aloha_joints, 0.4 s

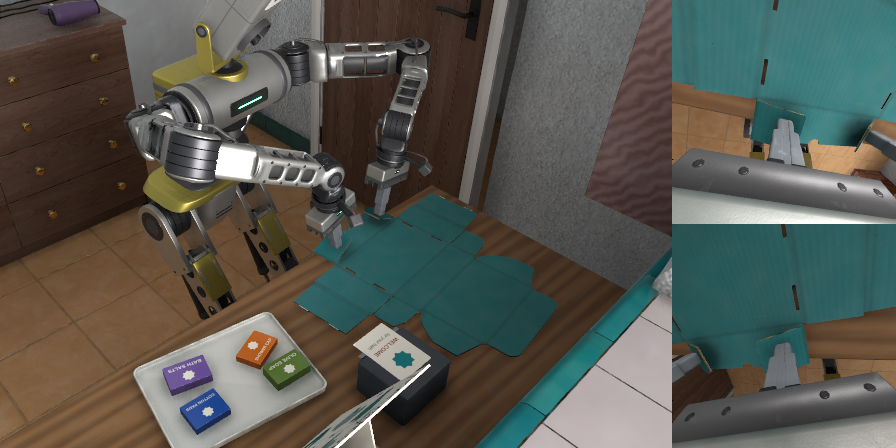R joints 113 25 -121 109 -73 53 -105, 395 -41 37, 0 20 -98, -2 -98 -20, 0. L joints 95 46 -100 113 -85 71 -114, 400 121 36, 0 -21 -98, -2 -98 21, 0. Torso joints 331. Base. Camera 1043 -920 928, -47 64 -61, 79 61 3
[1.651, 0.796, -1.748, 1.981, -1.486, 1.243, -1.996, 0.00, 1.965, 0.435, -2.112, 1.907, -1.268, 0.923, -1.837, 0.00, 0.331, 0.000, 0.000, 0.000]

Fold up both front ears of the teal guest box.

[1.783, 0.869, -1.731, 1.974, -1.425, 1.477, -2.076, 0.00, 2.109, 0.497, -2.118, 1.929, -1.181, 1.131, -1.898, 0.00, 0.330, 0.000, 0.000, 0.000]
